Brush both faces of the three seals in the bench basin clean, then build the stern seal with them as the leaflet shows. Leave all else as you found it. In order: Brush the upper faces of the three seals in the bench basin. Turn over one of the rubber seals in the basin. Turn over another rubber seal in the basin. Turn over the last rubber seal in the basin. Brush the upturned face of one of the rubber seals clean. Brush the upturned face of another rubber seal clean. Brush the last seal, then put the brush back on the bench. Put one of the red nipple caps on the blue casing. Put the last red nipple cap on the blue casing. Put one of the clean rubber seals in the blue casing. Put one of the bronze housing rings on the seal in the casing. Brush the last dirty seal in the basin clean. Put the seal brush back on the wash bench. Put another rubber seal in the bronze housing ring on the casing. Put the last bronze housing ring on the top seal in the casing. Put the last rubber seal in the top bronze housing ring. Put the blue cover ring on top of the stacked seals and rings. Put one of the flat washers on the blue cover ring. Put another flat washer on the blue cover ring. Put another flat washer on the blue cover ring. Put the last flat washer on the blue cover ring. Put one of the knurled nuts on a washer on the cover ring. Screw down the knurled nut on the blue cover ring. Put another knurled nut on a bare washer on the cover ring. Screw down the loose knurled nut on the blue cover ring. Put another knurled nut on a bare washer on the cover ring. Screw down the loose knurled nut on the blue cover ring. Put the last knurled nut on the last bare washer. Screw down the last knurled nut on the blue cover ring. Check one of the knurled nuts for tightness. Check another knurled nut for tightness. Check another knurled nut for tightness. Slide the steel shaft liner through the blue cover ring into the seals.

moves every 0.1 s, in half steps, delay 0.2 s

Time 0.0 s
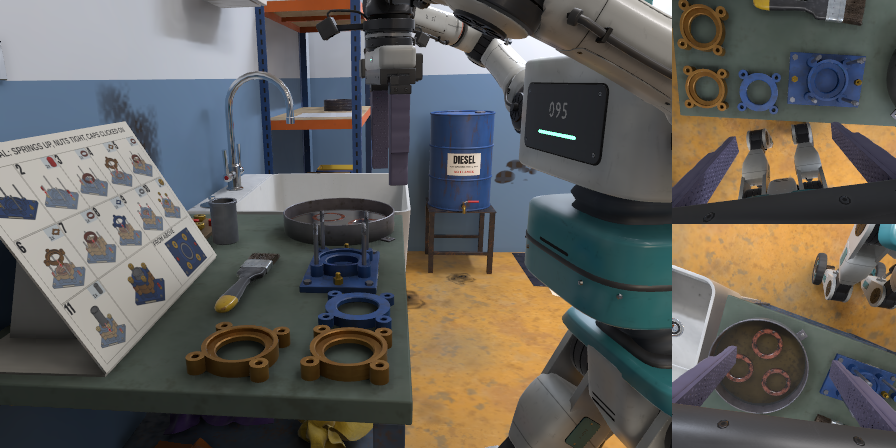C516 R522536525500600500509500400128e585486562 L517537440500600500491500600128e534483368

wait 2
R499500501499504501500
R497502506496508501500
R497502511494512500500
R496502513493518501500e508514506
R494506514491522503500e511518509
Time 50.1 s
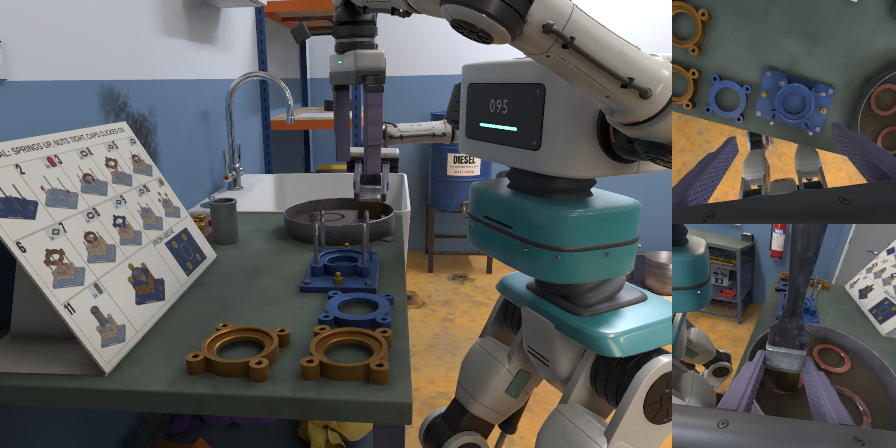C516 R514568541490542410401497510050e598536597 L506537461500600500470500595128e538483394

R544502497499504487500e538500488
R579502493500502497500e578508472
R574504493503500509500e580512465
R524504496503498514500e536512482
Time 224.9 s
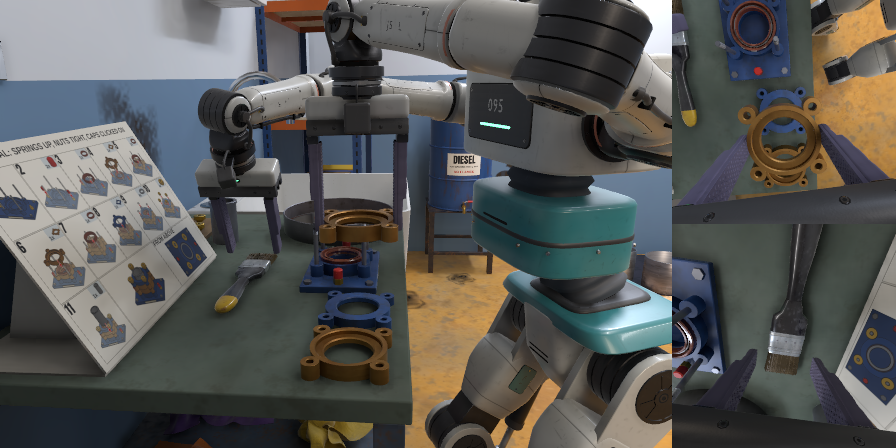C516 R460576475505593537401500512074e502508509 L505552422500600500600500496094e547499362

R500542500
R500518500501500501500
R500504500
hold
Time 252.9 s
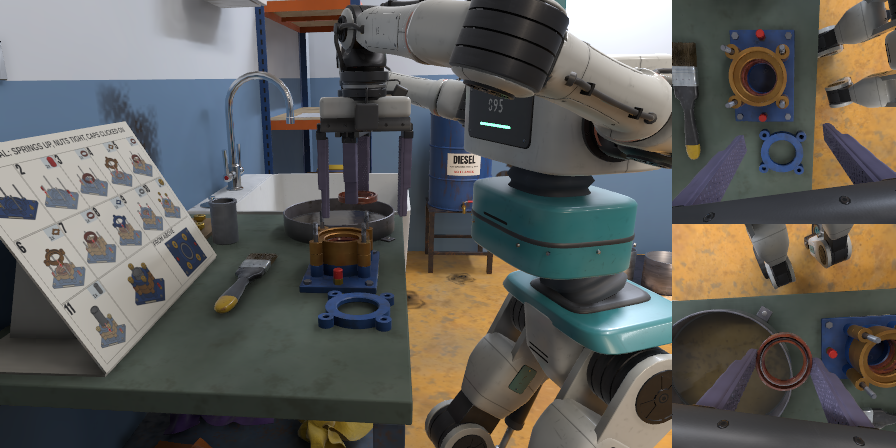C516 R507560504500600501470501405074e515503580 L509553443499600500600501506106e537496376

R480482408499486501500 L535498416499482499500
R482482409499486501500 L530500430499486499500
R480484408499486501500 L516500462499492499500
R482500418499488501500e486490422
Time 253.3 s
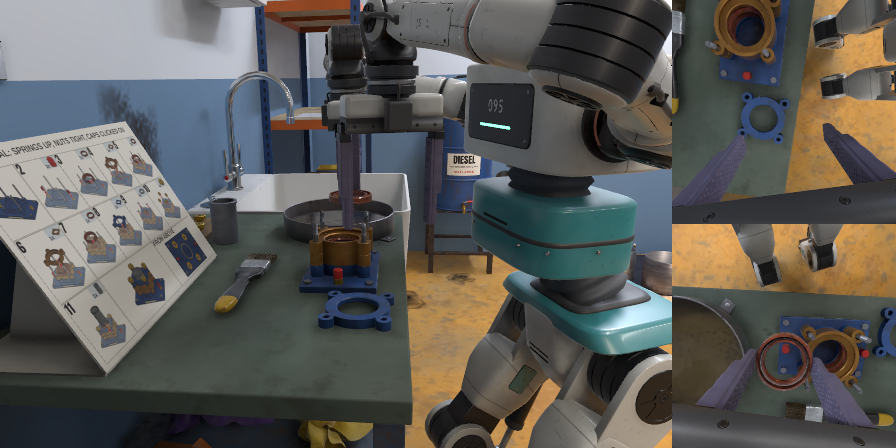C516 R503555483501600501481501402074e505499560 L517552424499600500598500519106e550498360

R487536440499492501500 L499500501
R491556464499496501500
R496542484
R499518499
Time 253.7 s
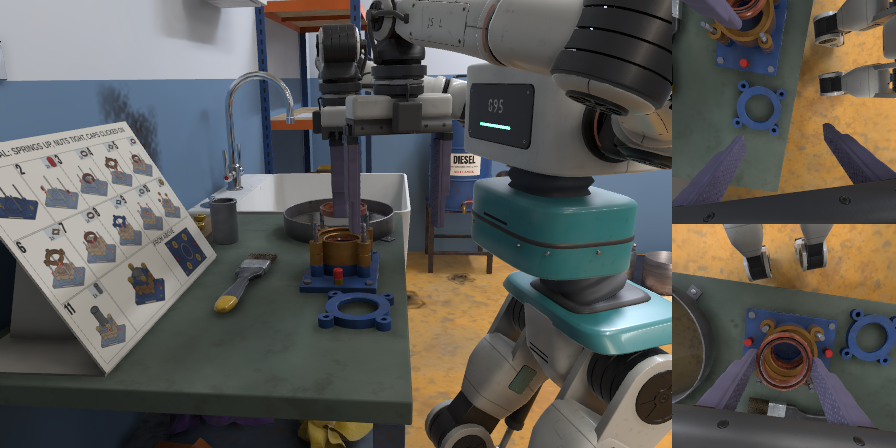C516 R500559467500600501488501401074e501498542 L518552422500600500598500521106e553499357

hold
hold
R500500500
hold
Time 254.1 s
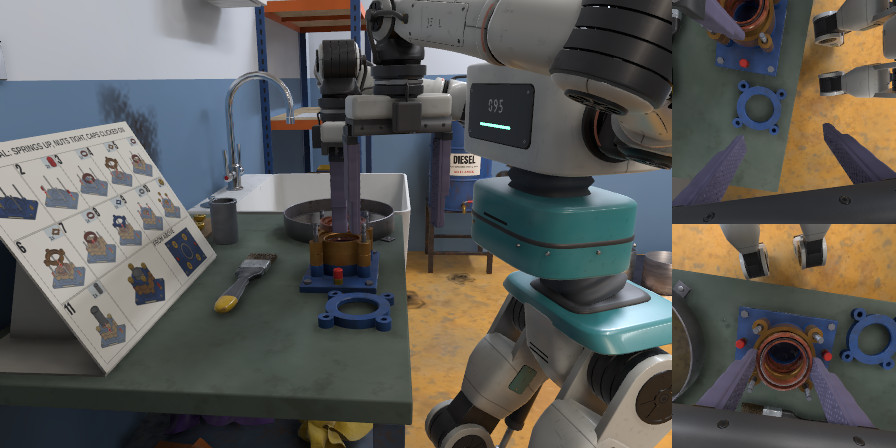C516 R500563466500600501489501401074e500501541 L518552422500600500598500521106e553499357

R500504500
R500512500500498500500
R499518501
R497516500
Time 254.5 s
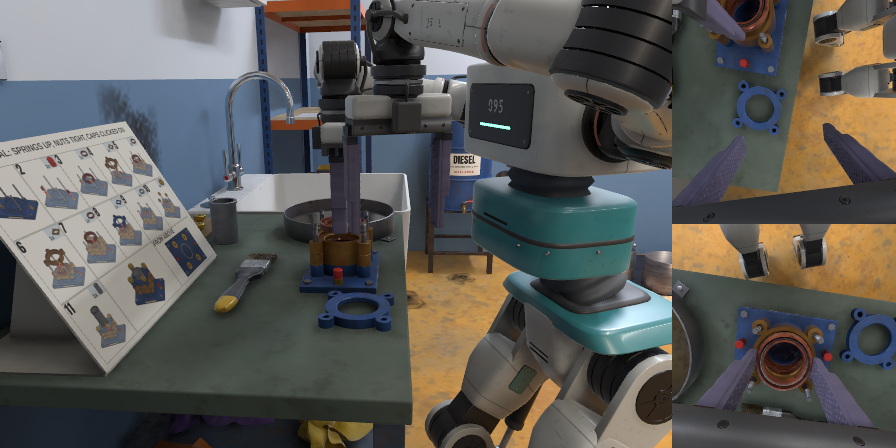C516 R500564466500600500489500401074e500501541 L518552422500600500598500521106e553499357

R499510499
R500506500
hold
hold
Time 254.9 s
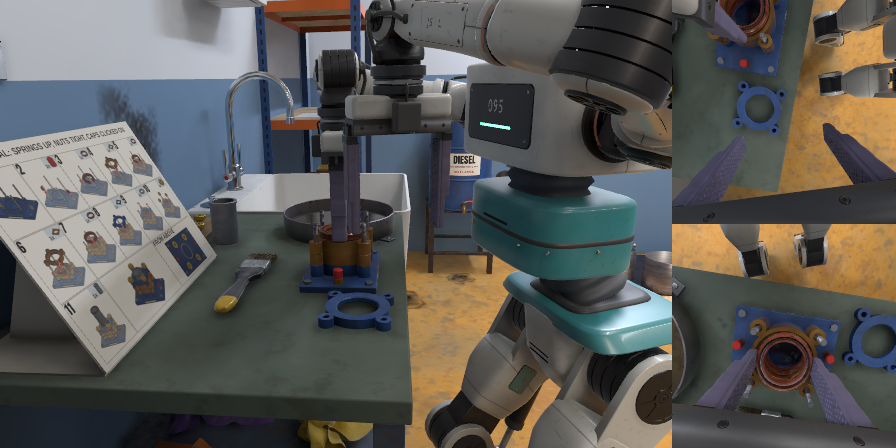C516 R499567466500600500489500401074e500502541 L518552422500600500598500521106e553499357

hold
R500498500500500500514
hold
hold
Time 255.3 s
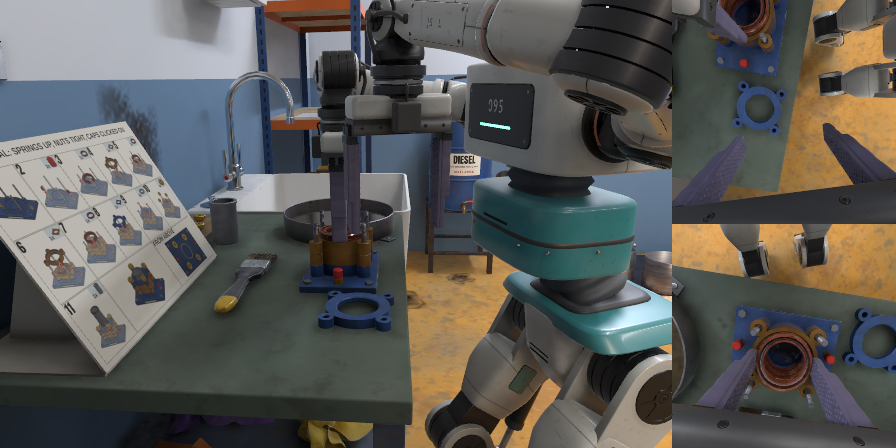C516 R499567466500600500489500401074e500503541 L518552422500600500598500521106e553499357

hold
R500486503 L493512501500506500503
R498446513500496500500 L476538507500518500500
R497428534500486500500 L463560511500528500506e477526511
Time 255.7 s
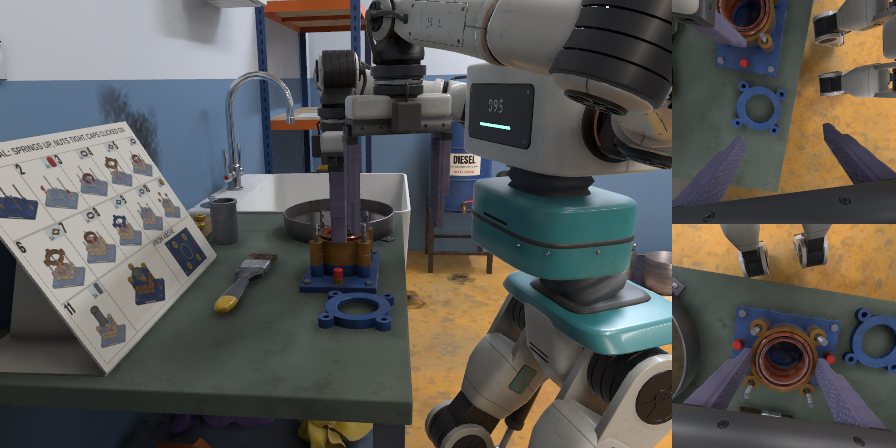C516 R499566467500600501489501401088e500503541 L518553422500600500598500520106e553499357

R493450571500472500500 L459568512500532500500e476530512
R491478597500460500500 L459568512500532500500e474534514
R490492607500458500500 L460570511501530501500e479534512
R490494607501458499500 L469560508501524501500
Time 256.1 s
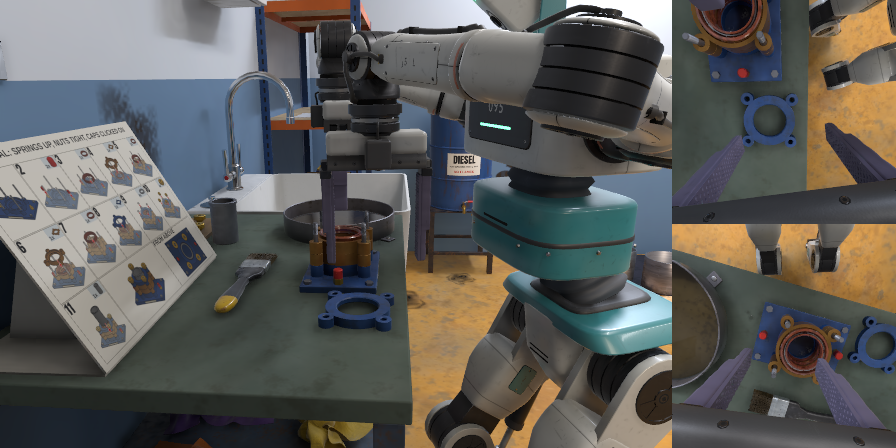C516 R498555478499600500505500400088e502499549 L510566424501600500600499499112e549504359

R491494609501456499500 L484532504499512501500
R490494607501456499500e547516589 L496506501500504503503
R490496607501458499500 L500498500
R491496589503464500500 L499500499500498500500
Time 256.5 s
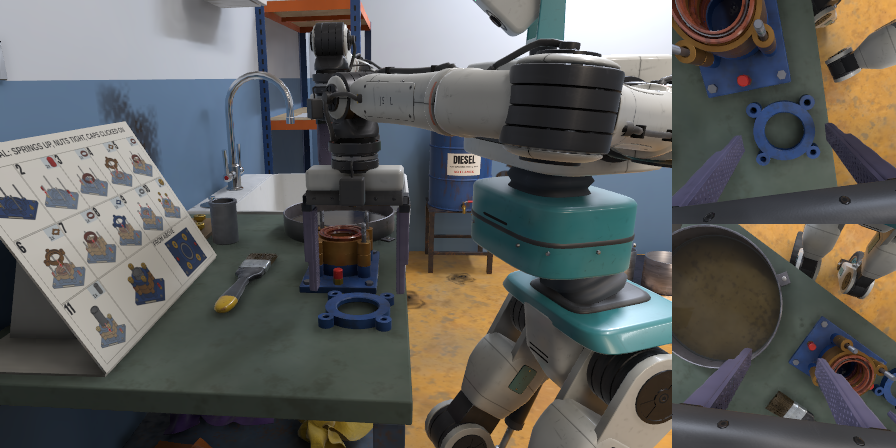C516 R496553502500600499537499407088e509503571 L504576425500600500599499484112e544510362

R496498548 L500500500
R498500513501496499500
hold
hold
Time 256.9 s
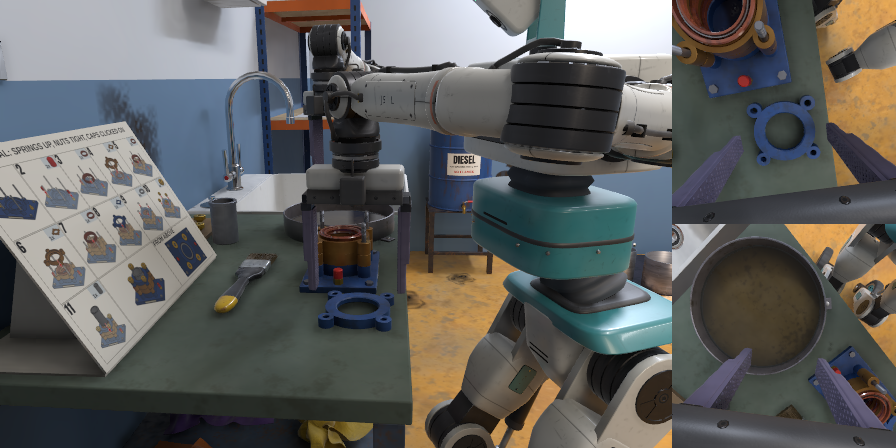C516 R495553517500600500556500417088e518506585 L504576425500600500599500485115e545510362

R500500500501500501500
hold
hold
L499516499
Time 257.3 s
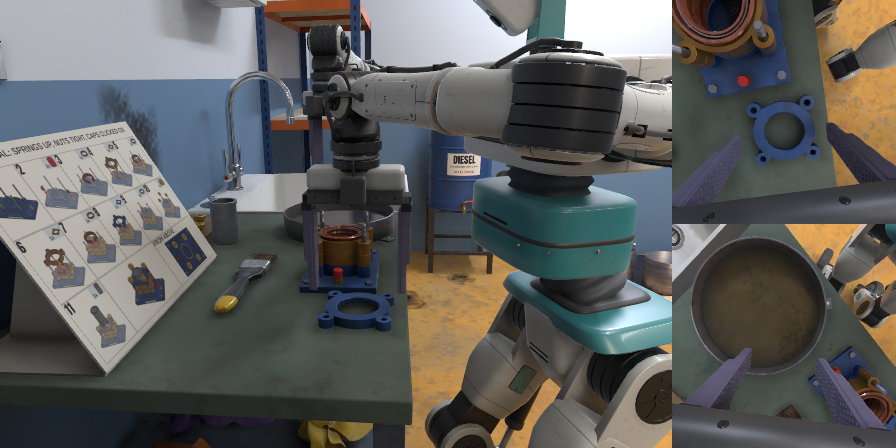C516 R495553517500600500556500417088e518506585 L504576425500600500599500485115e545510362

L500532497
L501538499
L500532500
L500522500
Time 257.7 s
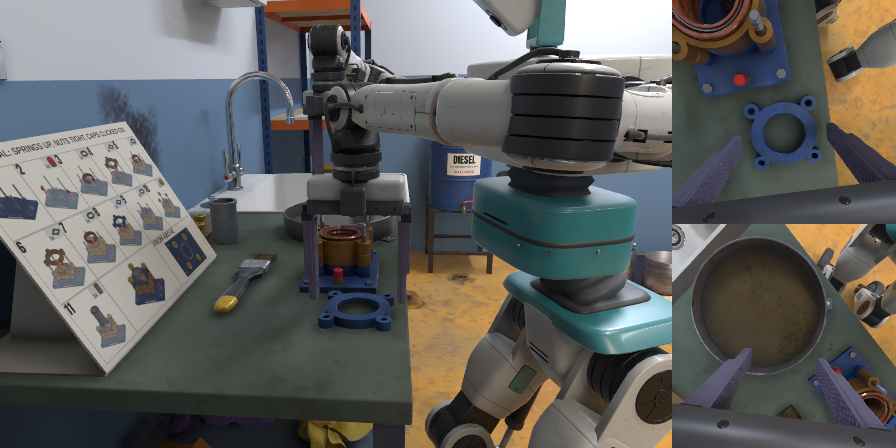C516 R495553517500600500556500417088e518506585 L504580425500600500599500485115e545512362

L500512500
L500504500
hold
L500500500500500500460
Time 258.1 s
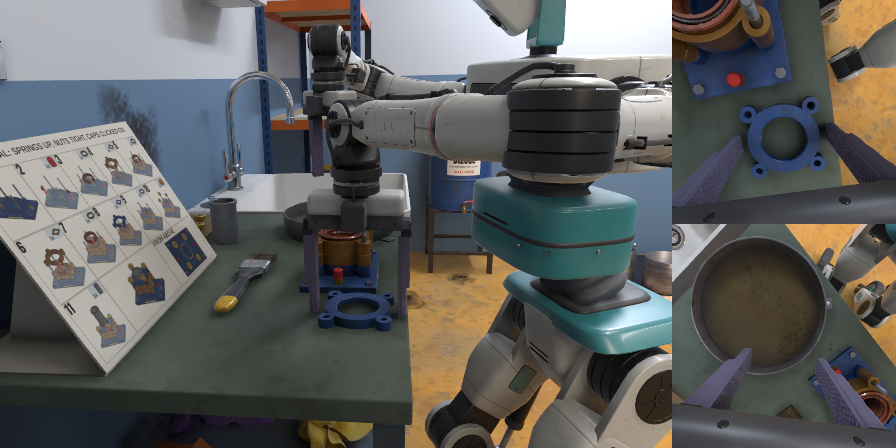C516 R495552517500600500556500417088e518506585 L504585425500600500599500485115e544514362

L500500500500500500460
L500500500500500500460
hold
hold
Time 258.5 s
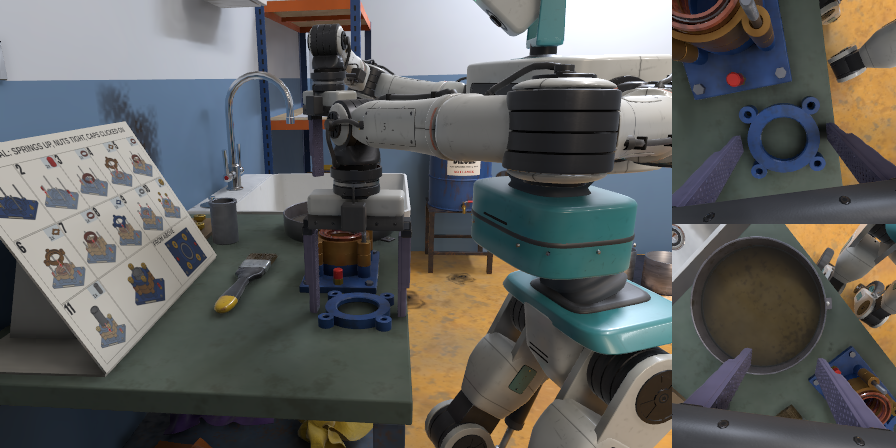C516 R495552517500600500556500417088e518506585 L504585425500600500599500485115e544514362

L500500500500500500460
L500500500500500500490
L500500500500500500490
L500500500500500500490
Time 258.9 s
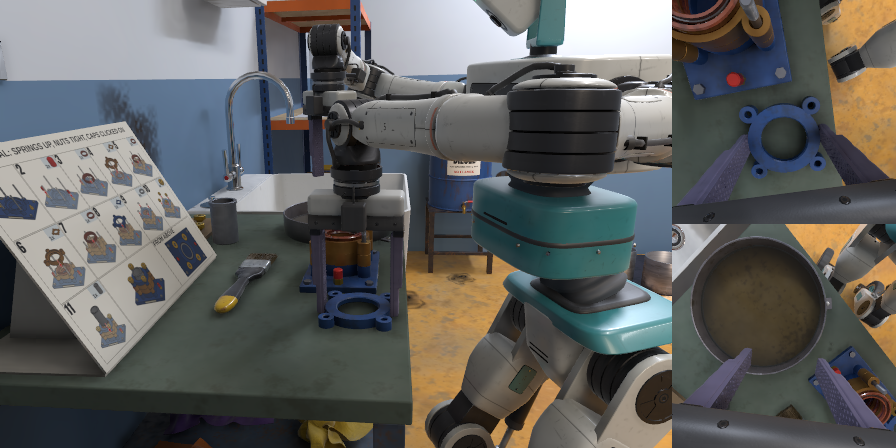C516 R495552517500600500556500417088e518506585 L504585425500600500599500485094e544514362

hold
hold
hold
hold
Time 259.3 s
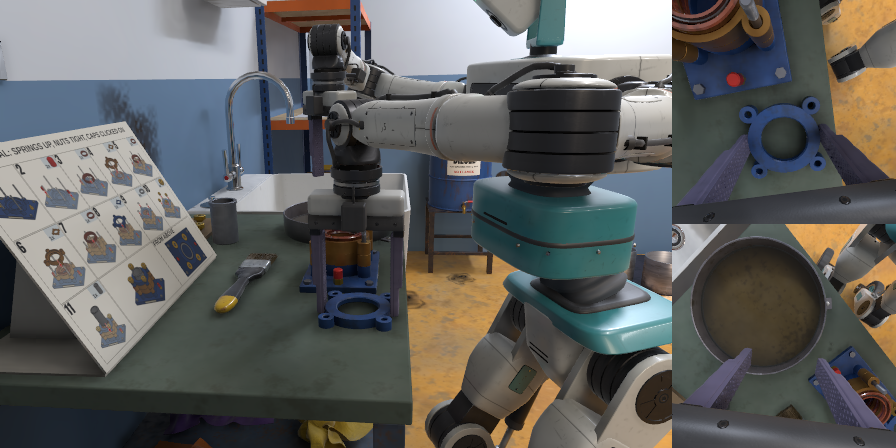C516 R495553517500600500556500417088e518506585 L504585425500600500599500485094e544514362

L500458500
L500418503
L498402513e497452511
L497406525e488452522
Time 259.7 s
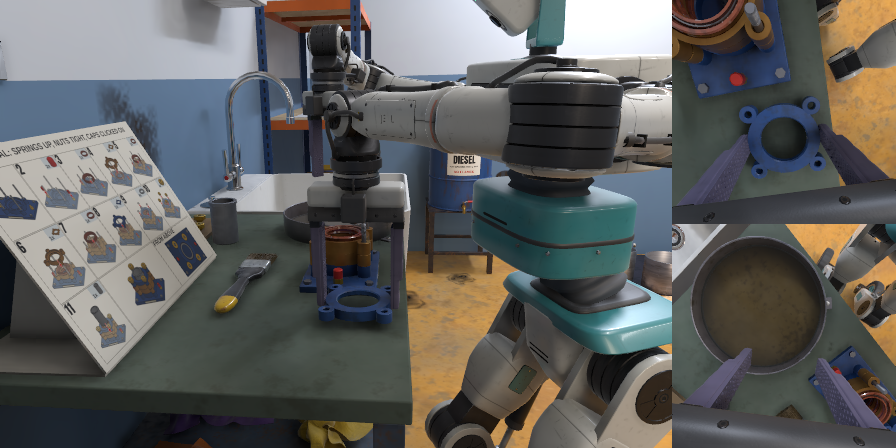C516 R494553516500600500556500417088e518506585 L504579425500600500599500485094e545513362

L494418545500498500500e477454539
L492432566e468458553
L490448579e464466563
L490462585501498501500e462474570
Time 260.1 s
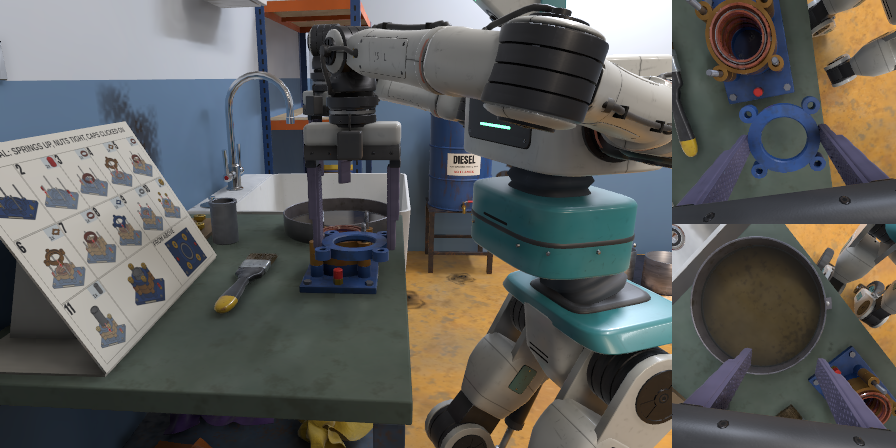C516 R495553516500600500556500417088e518506585 L504560433501600500599499486094e542503367

L489482589501496501500e462484576
L488498592e465490579
L488506595501498501500e469494580
L490508588501498501500e475498575
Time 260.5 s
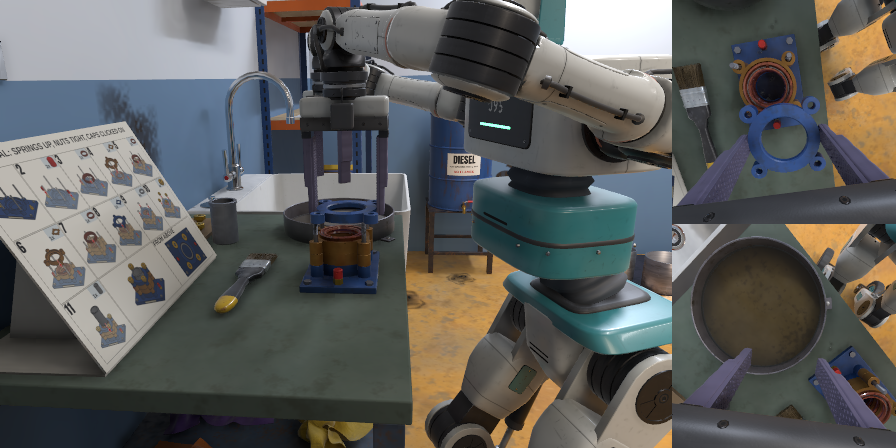C516 R495552517500600500556501417088e518506585 L501554452500600500599499488094e533497382

L495508552
L498508516
L499504499
hold
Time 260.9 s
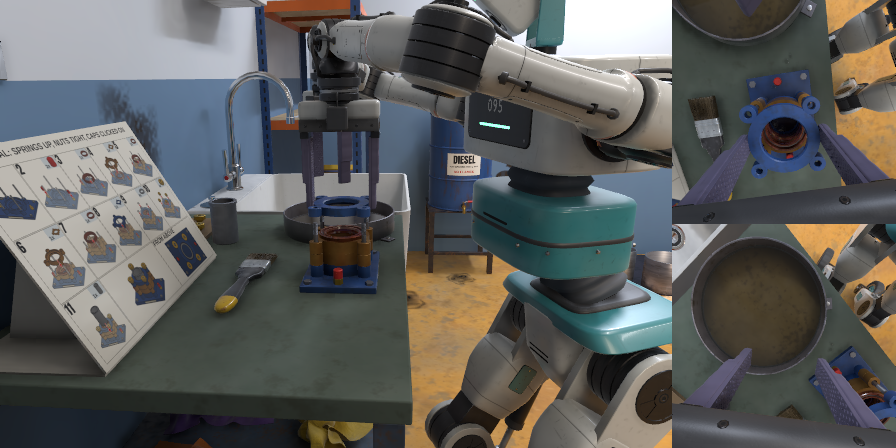C516 R495553517500600500556500417088e518506585 L499556467500600500599500489094e528497398

hold
L501500499
L503504497
L501510499
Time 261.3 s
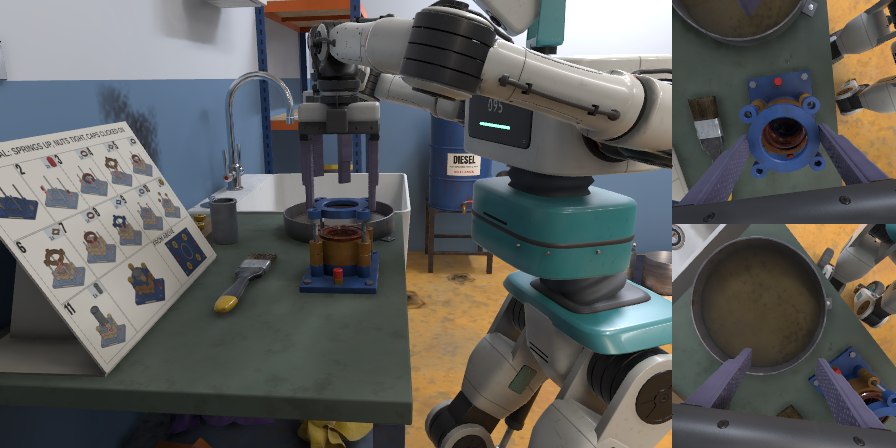C516 R495553517500600500556500417088e518506585 L499557466500600500599500489094e528497397

L500518500
L500532500
L500540500
L500532500
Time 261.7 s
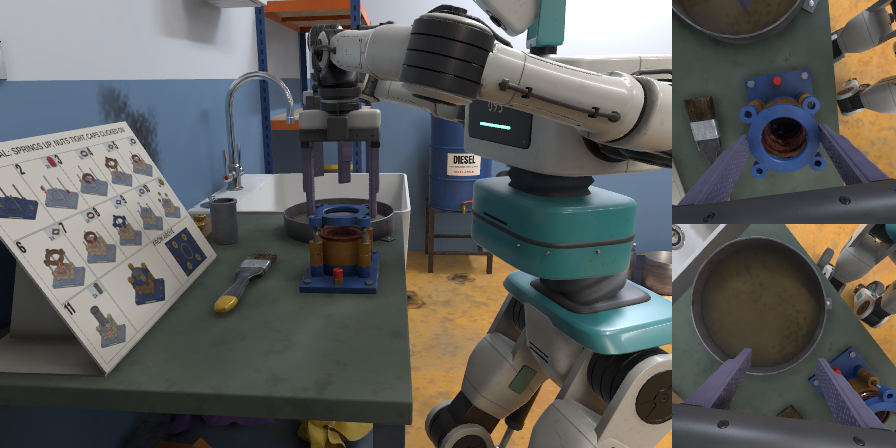C516 R495553517500600500556500417088e518506585 L500560466500600500599500489094e528499397

L501518499
L500506500
L500502500
hold
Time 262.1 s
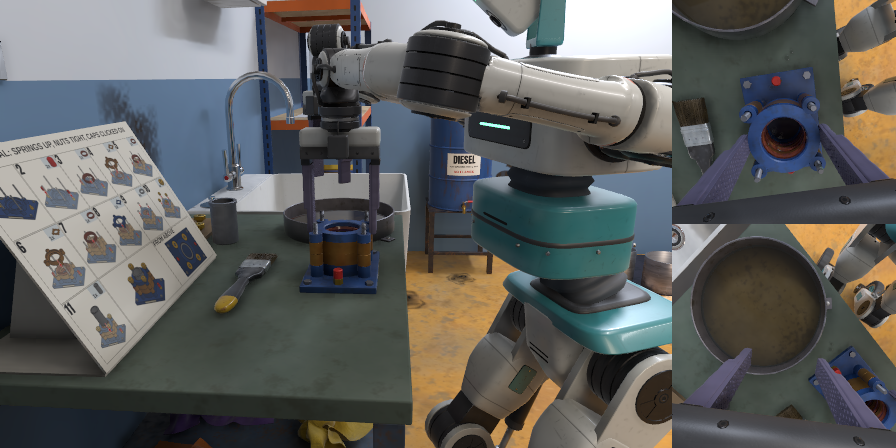C516 R495552517500600500556500417088e518506585 L500566466500600500599500489094e527502396

hold
L500498500
hold
hold
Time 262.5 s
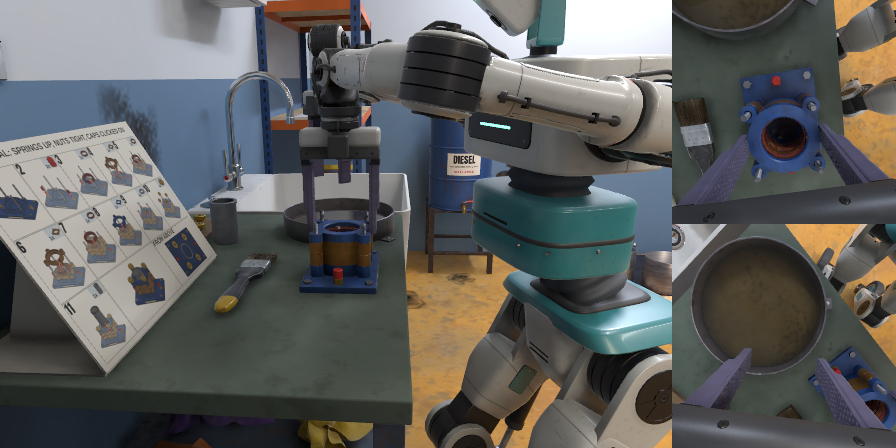C516 R495553517500600500556500417088e518506585 L500566466500600500599500489094e527503396

hold
L500500500500500500512
hold
hold
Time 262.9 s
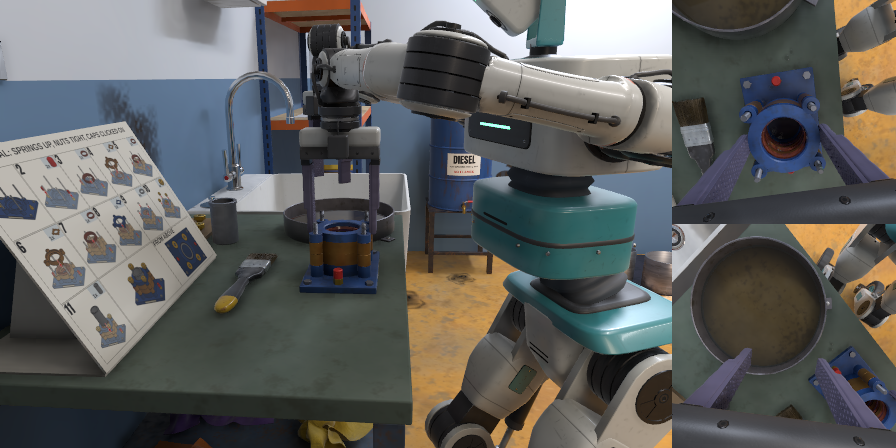C516 R495553517500600500556500417088e518506585 L500566466500600500599500489094e527503396

hold
L500490500
L500466500
L500444500
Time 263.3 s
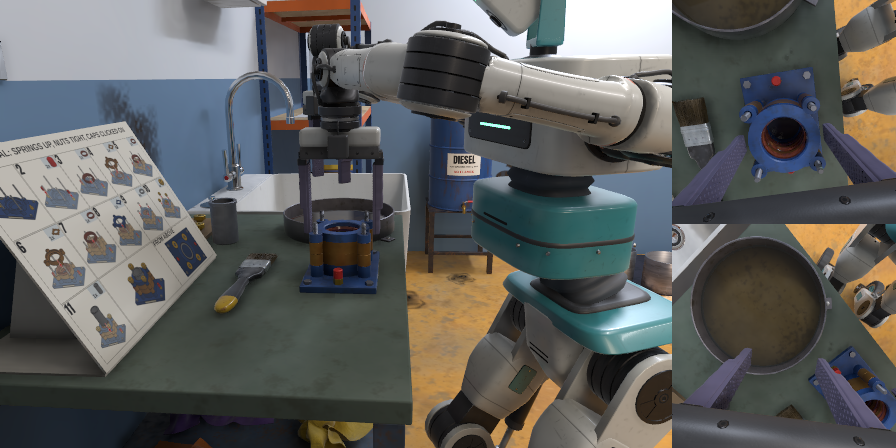C516 R495553517500600500556500417088e518506585 L500566466500600500599500489106e527503396

L501436499
L500444500
L500470500
hold
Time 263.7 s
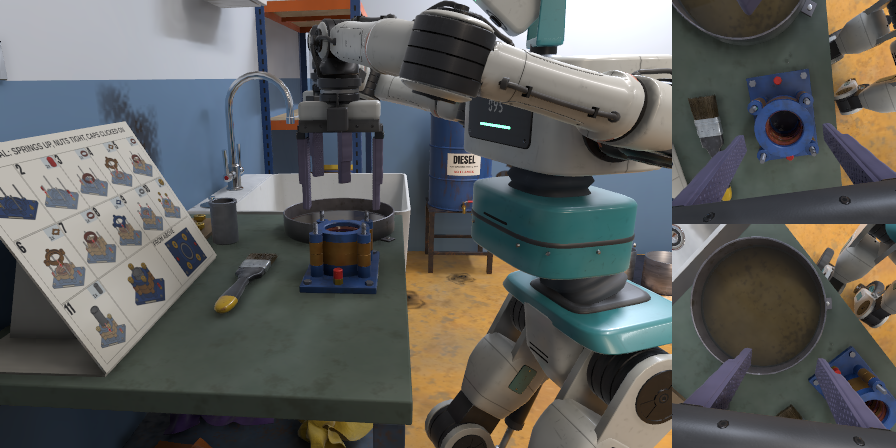C516 R495552517500600500556500417088e518506585 L500554466500600501599500489106e528498397

hold
hold
B500500503
B500500510
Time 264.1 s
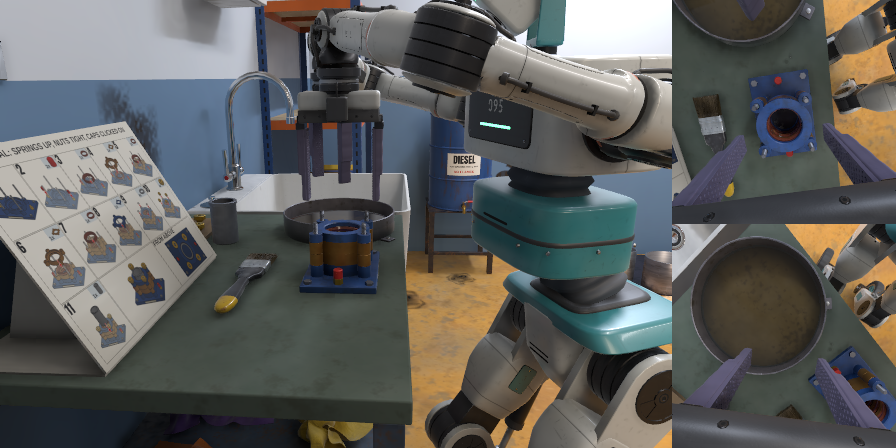C516 R495553517500600500556500417088e518506585 L499552466500600500599500489106e528496397

B500500519
B500500528
L501500499500498500500 B500500535
B500500542
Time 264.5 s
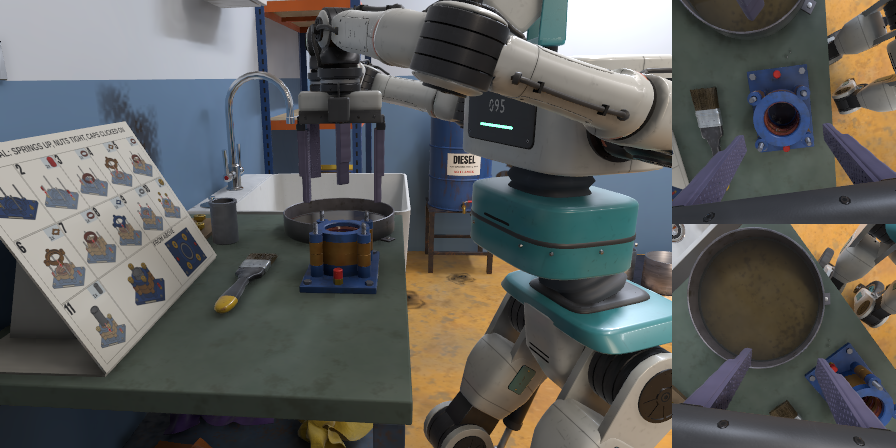C516 R493553512500600500559500419088e515506582 L500552462500600500600500493106e531496395

R500500497 B500500550
B500500557
B500500562
B500500567
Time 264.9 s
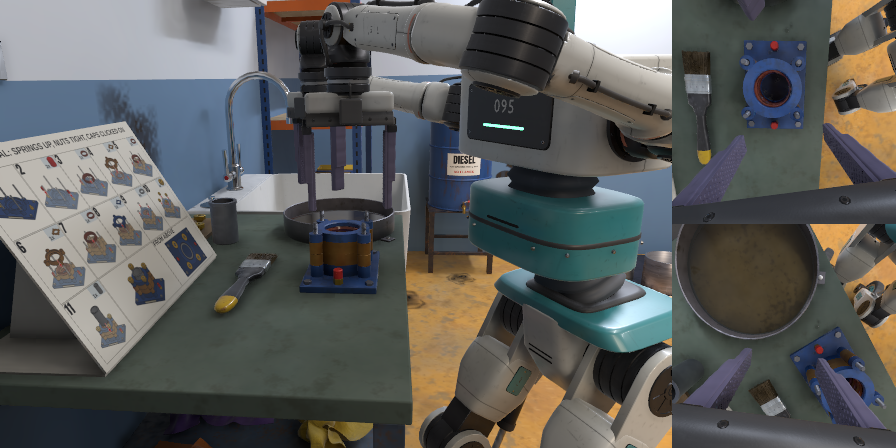C516 R489553497500600500570500428088e502506570 L503552448500600500600500508106e542496387

B500500571
B500500575
L500500497 B500500578
B500500580
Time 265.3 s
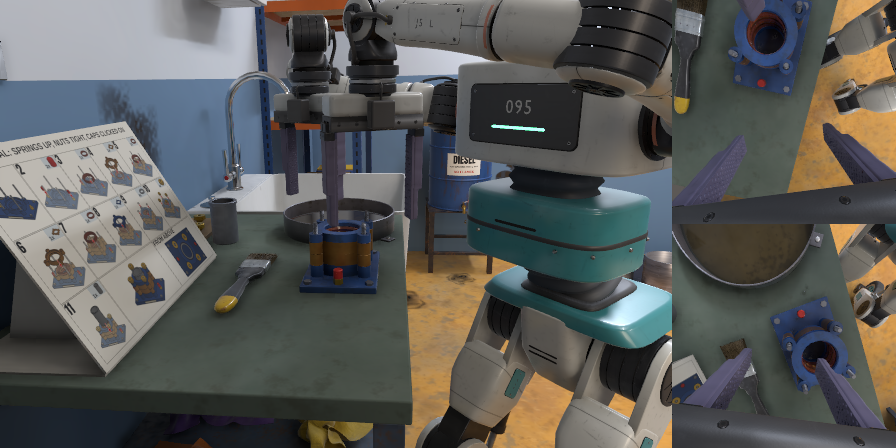C516 R488553473500600500583500445088e485506548 L512552428500600500596500529106e562496377

B500500580
B500500580
B500500579
B500500578
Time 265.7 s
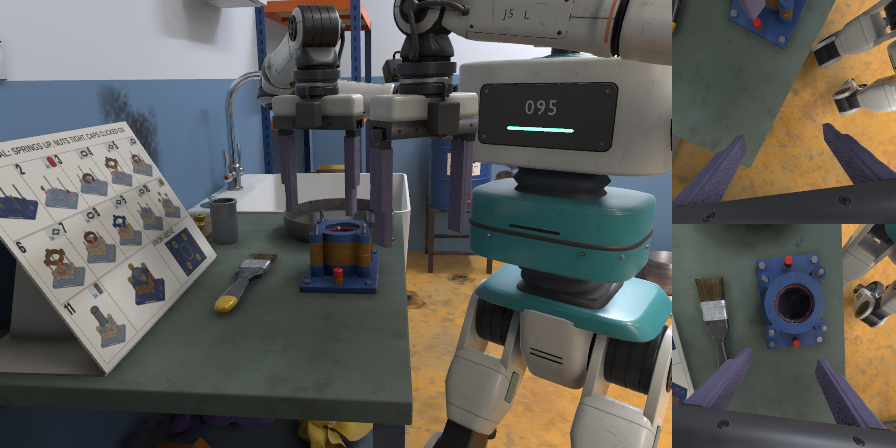C516 R492553445500600500594500467088e471506518 L527552408500600500586500551106e587496370

B500500575
B500500571
B500500567
L499500501 B500500562
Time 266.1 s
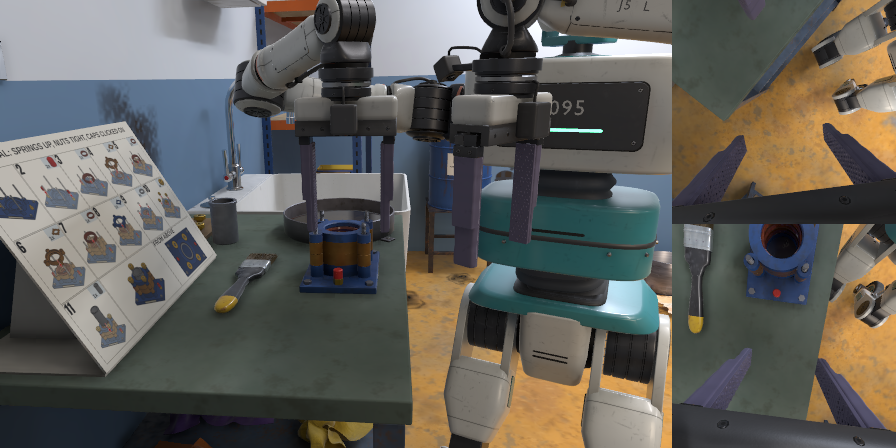C516 R503553420500600500600500490088e465506485 L545552392500600500571500570106e613496370

B500500556
B500500549
B500500542
B500500534
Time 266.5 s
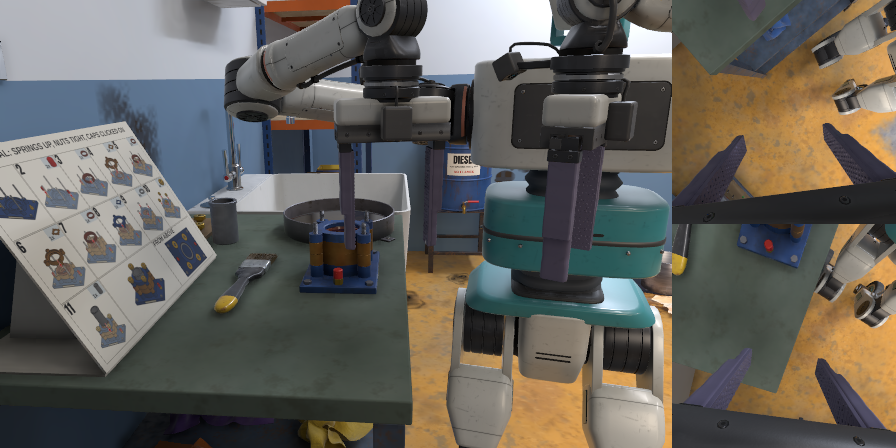C516 R515553403500600500600500509088e466506459 L562552384500600500557500582106e634496375

R499500501 L499500501 B500500527
B500500519
B500500510
R499500501 B497500503
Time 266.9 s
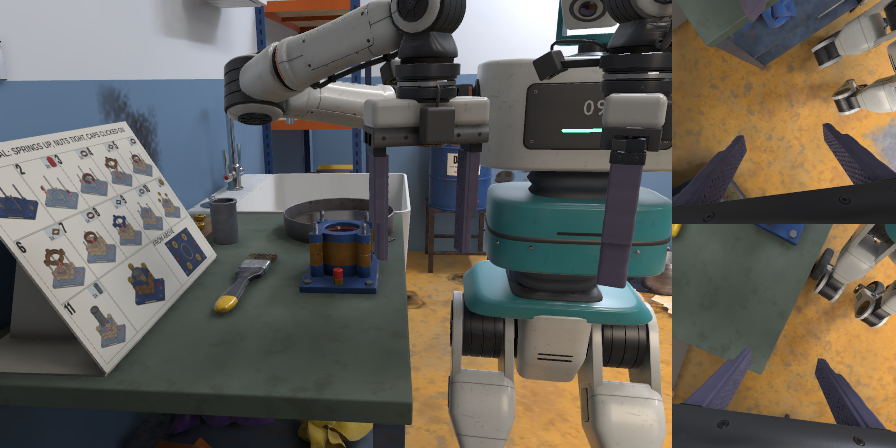C516 R523553396500600500598500519088e469506445 L571552380500600500549500587106e645496379

B487500500
B472500499
B458500500
B449500501
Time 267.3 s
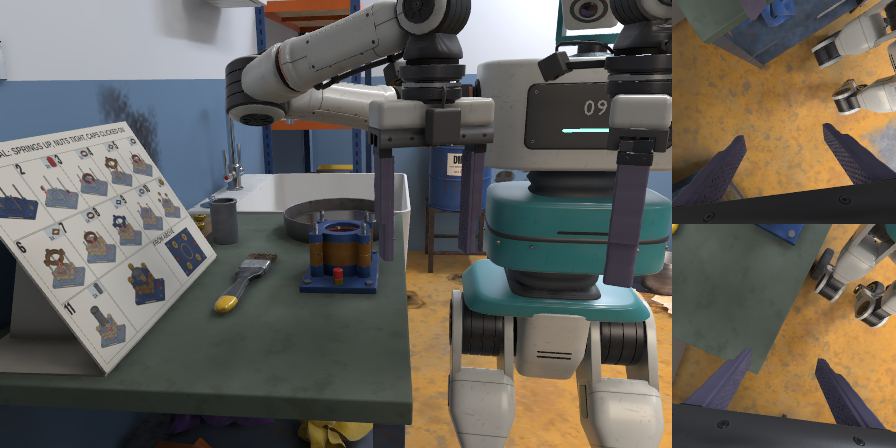C516 R524553398500600500598500520088e470506445 L573552383500600501548500588106e647496382

B445500501
B446500500
B452500500
B463500500
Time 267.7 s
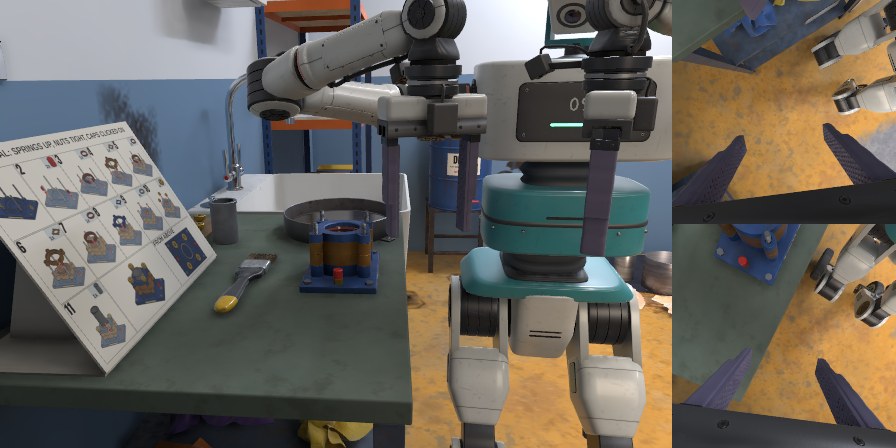C516 R528553421500600500598500520088e474506465 L577552406500600500548500588106e651496403

B477500500
B492500499
B502500491
B507500477
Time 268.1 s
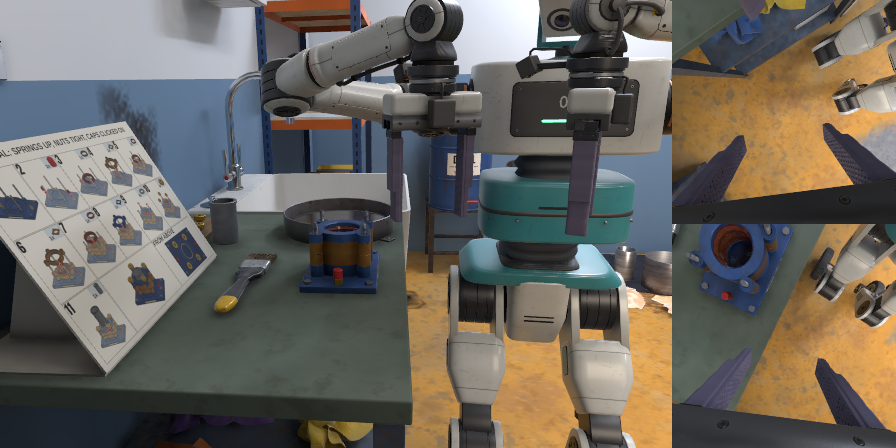C516 R531552436500600499598501520088e477506482 L580552421500600500548500588106e654496420

L497500500 B508500461
R497500503 L497500503 B509499448
L497500503499502499500 B511499439
B512499434
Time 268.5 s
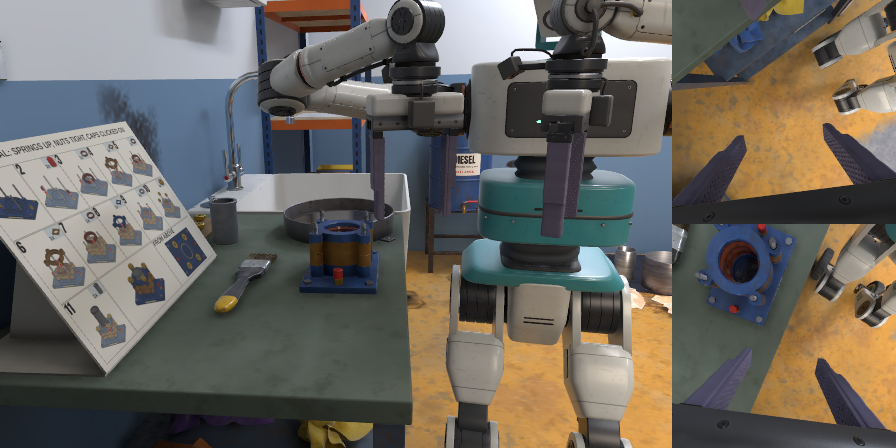C516 R523552439500600500599501511088e474506489 L570552420500600500555500583106e647496415

B512500432
B512499433
B511499438
B510499447
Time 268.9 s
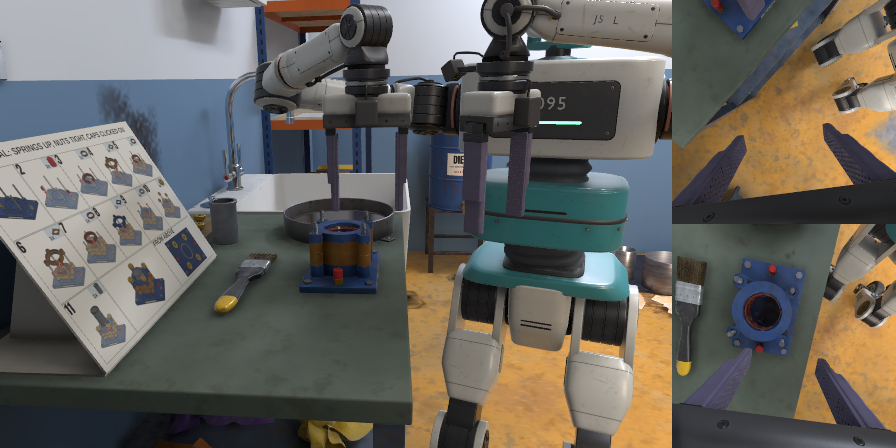C516 R508553453500600500600500491088e470506511 L550552425500600500572500570106e624496405

B508500459
L501500499 B505500474
R501500499 B502500489
R501500499 L501500499
